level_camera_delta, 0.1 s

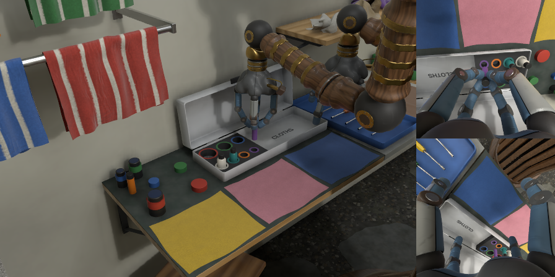R 391 590 1129, 0 100 0, -80 0 -61, 195, tips 0 -110 179, 109 0 179, 0 109 179, -109 0 179. L 122 623 1118, -3 100 -6, -19 -7 -98, 13, tips 0 16 178, 17 0 178, 0 -16 179, -15 0 179. Base. Camera 1541, -2 52 86, 100 5 0

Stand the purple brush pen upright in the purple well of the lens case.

R500500500500500500500 L501520501501500500487t500493496i491500495m499511494r511500494 B500500500
